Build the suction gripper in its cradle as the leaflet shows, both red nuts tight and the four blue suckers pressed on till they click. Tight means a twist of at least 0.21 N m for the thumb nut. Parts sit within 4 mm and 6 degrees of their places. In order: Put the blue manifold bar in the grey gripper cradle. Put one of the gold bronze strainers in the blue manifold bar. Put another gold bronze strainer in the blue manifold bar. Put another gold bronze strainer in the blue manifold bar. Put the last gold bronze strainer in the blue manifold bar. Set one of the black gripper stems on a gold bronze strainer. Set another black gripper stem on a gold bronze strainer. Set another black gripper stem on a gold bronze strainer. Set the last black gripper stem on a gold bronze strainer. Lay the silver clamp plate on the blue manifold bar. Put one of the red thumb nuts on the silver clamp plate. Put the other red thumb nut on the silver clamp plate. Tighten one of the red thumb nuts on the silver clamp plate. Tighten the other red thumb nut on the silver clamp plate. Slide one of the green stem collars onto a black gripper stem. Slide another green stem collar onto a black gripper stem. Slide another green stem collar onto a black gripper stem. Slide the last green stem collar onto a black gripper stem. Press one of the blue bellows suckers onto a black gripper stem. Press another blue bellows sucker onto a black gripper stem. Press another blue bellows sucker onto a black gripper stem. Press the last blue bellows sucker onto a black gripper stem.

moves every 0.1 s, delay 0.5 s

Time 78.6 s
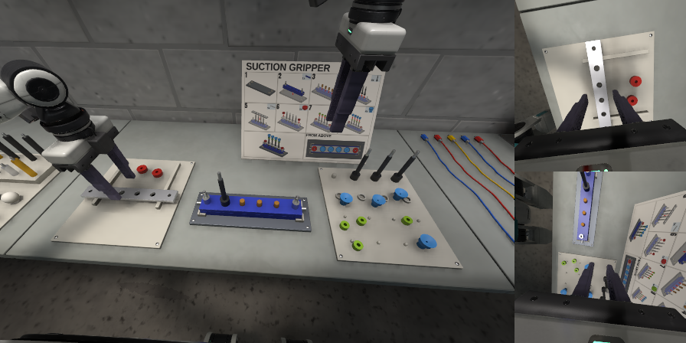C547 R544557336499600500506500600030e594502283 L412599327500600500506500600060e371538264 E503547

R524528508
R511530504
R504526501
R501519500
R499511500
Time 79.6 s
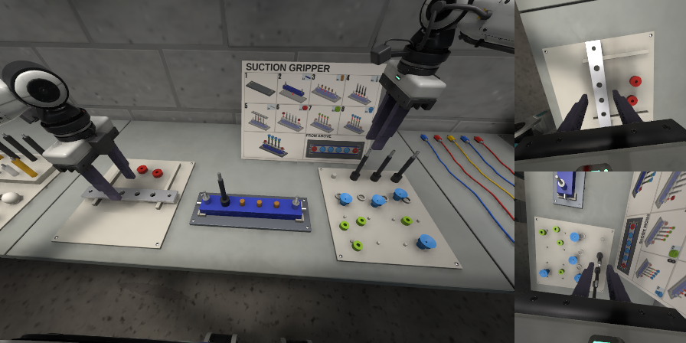C547 R576577346500600500506500600030e609514279 L412599327500600500506500600060e371538264 E503547

R500518498
R500524498
R500525500
R500525500
R500522500
R500513500
R500504500
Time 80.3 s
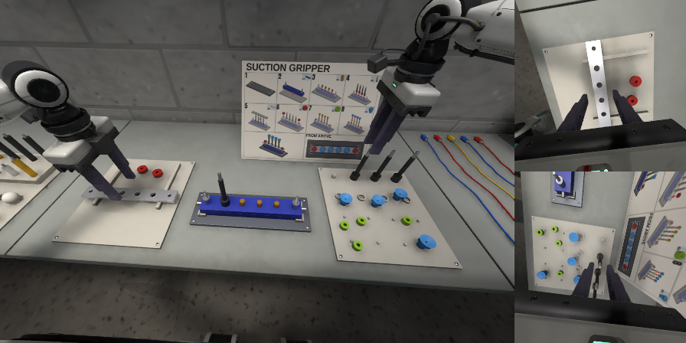C547 R576582345500600500506500600030e610516278 L412599327500600500506500600060e371538264 E503547

hold
R500500500500500500470
hold
hold
hold
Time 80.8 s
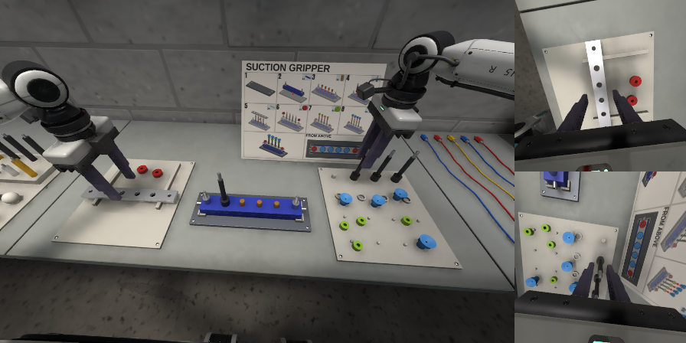C547 R576593345500600500506500600030e611521279 L412599327500600500506500600060e371538264 E503547

hold
hold
hold
hold
R500489500e499492498
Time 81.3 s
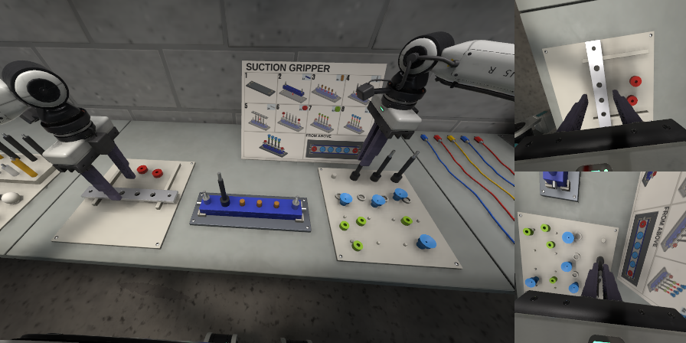C547 R576593345500600500506500600011e611521279 L412599327500600500506500600060e371538264 E503547

R500477500
R500465500
R499458500
R495460498
R488467496
R475473492
R462477487
R454481484e485484504
